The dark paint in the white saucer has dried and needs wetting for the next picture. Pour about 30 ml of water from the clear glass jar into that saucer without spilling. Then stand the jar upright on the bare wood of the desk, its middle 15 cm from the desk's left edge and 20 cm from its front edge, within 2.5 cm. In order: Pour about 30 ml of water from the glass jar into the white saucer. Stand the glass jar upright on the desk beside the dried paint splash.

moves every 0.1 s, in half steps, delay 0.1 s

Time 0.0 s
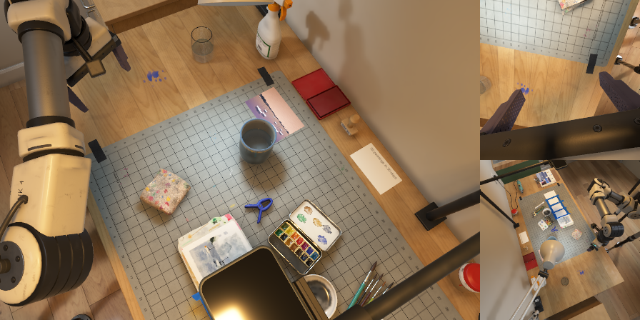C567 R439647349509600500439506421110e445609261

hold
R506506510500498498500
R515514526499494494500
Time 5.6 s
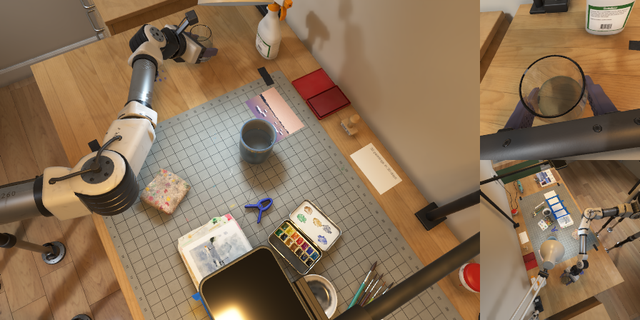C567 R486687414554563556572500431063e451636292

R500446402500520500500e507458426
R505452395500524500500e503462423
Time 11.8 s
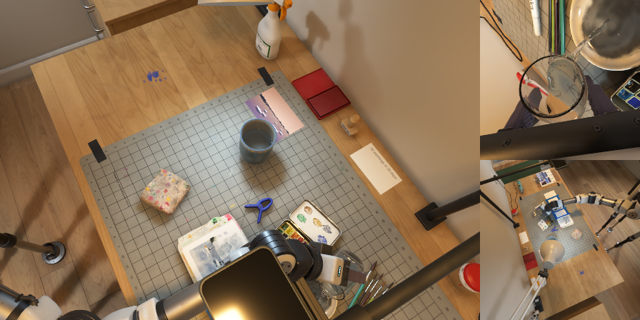C567 R565685262577563489438578512063e438659232

R487498511447456507500
R490498508456464504500
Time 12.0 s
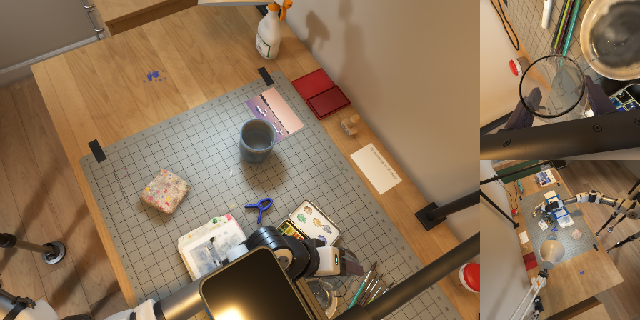C567 R564684263577563489436576486063e438655230

R491500504468472505500
R496498501483484502500
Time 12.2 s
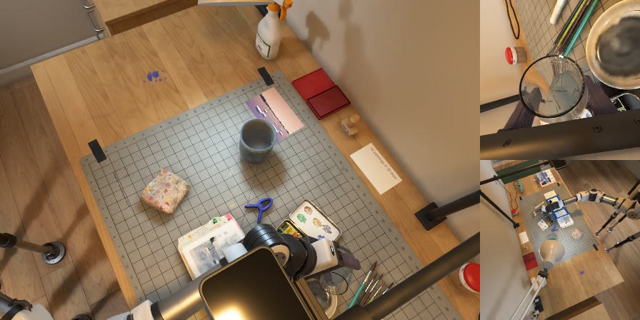C567 R563685264577563490437572470063e437653229

hold
hold
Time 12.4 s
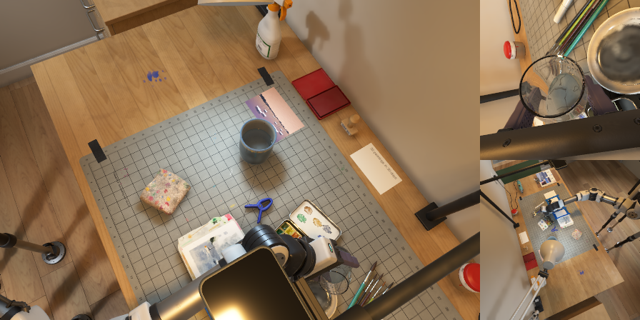C567 R563685264577563490438571467063e437653229

hold
hold
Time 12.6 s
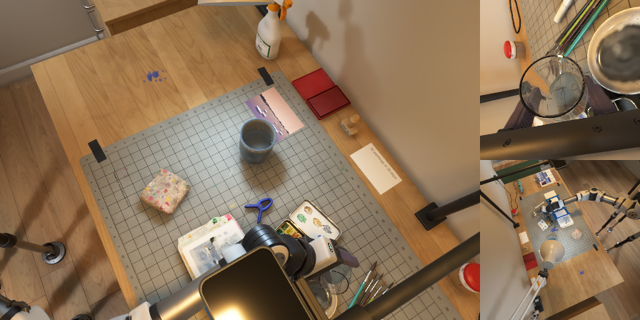C567 R563685264577563490438571467063e437653229

hold
hold
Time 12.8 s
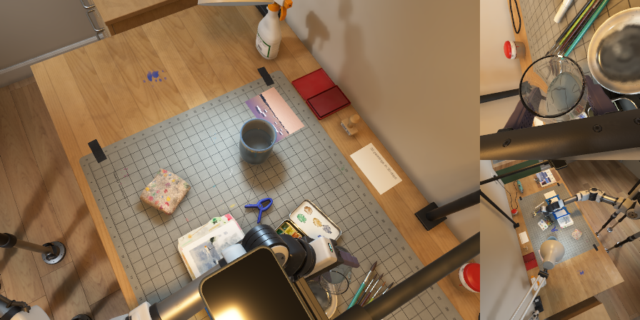C567 R563685264577563490438571467063e437653229

hold
hold
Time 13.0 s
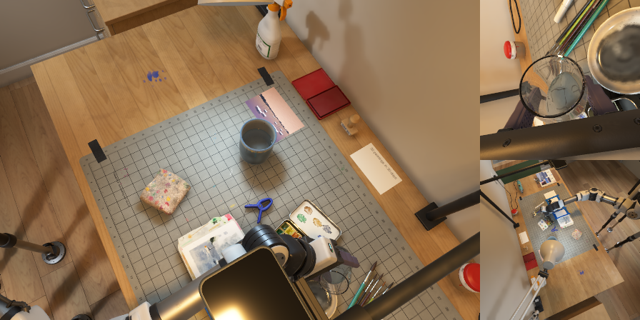C567 R563685264577563490438571467063e437653229

hold
hold
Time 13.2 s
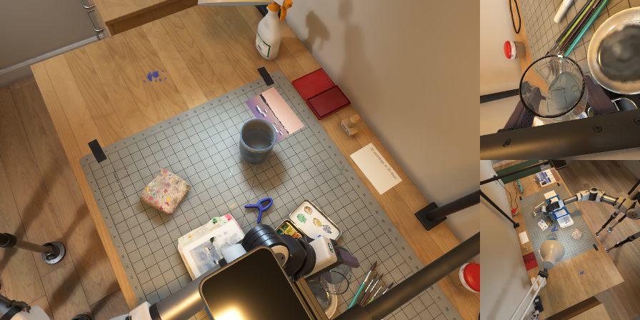C567 R563685264577563490438571467063e437653229

hold
hold
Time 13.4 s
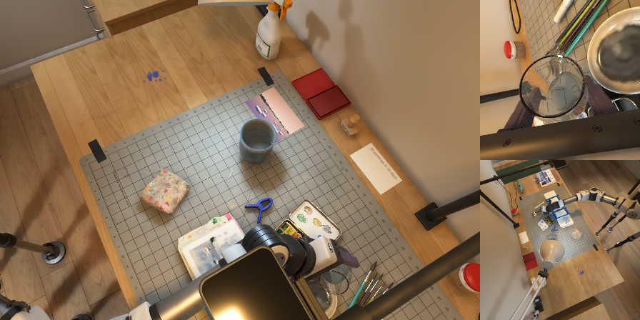C567 R563685264577563490438571467063e437653229

R490492510498498502500
R476484523494496501500
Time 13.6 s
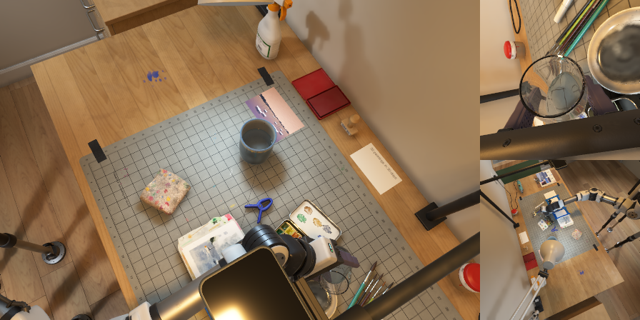C567 R562684264577563490438571466063e437652228

R459476538492492500500
R446470549489488502500
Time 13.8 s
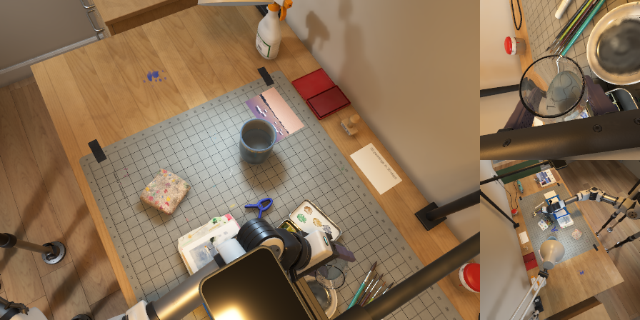C567 R558682268577563490439570463063e436652227

R435466561483484502500e493472484
R429466570479478501500e493464484
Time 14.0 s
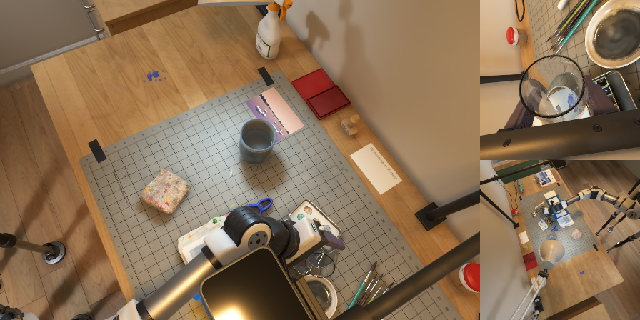C567 R552678275577563491440567455063e435649225

R426470573479474501500
R426476572477472503500
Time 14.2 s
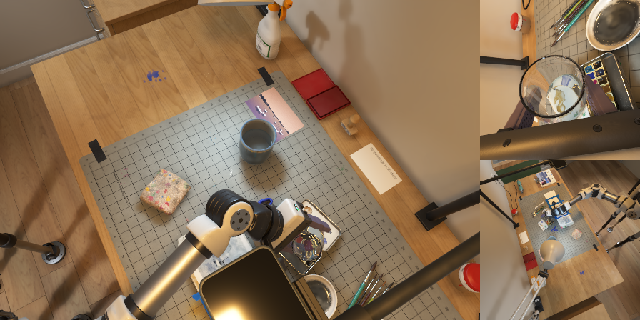C567 R544675282578562493445563445063e434646223

R429480568477472503500
R432482565477472501500
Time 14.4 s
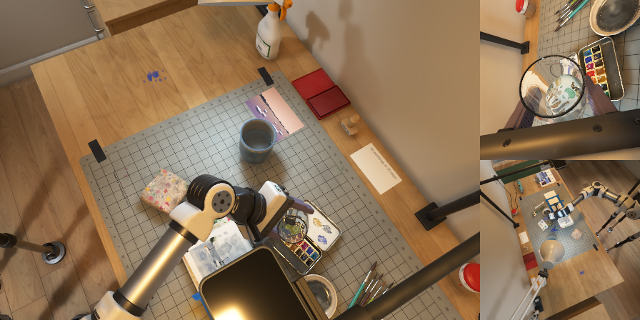C567 R536673290578563496451557434063e434643222

R436486564477470501500
R439488562477470501500e502468502
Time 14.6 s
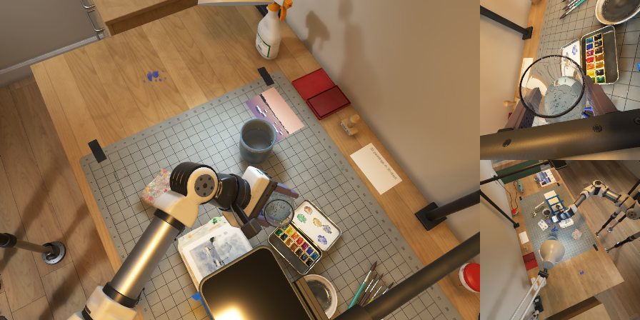C567 R530671296578563499458551425063e434640222

R439490560478470499500e501462504
R440490558480470499500
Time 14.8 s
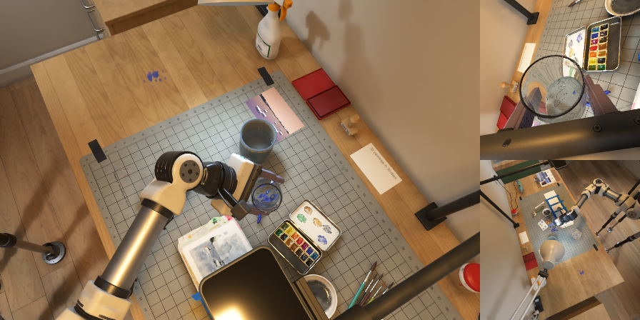C567 R523670303578562502467544417063e434636223

R440494558480470499500
R442492559480470498500
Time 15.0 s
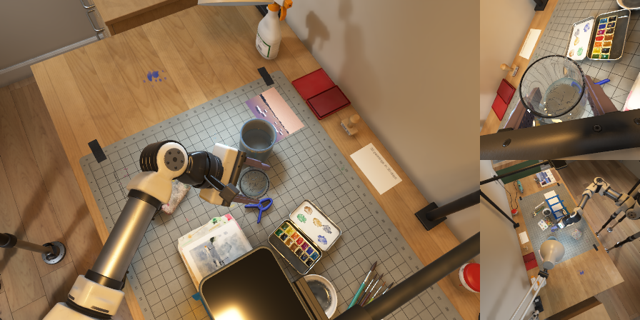C567 R517670309578563506476538410063e434633223

R442496559480470498500
R442498559480468498500
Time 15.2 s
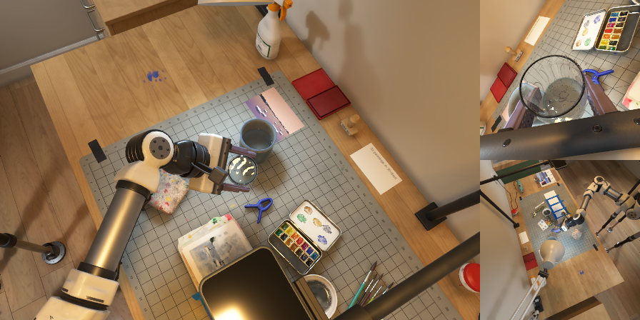C567 R511669316577563510487531406063e435631225

R442500559480468498500e508470518
R440500558480470496500
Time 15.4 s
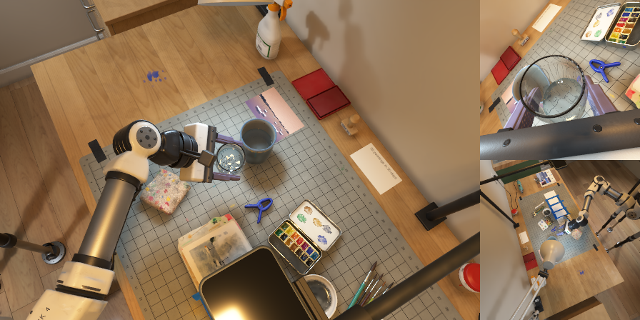C567 R504669322576563514499524403063e436628227

R439502560480470496500
R437504562482468496500
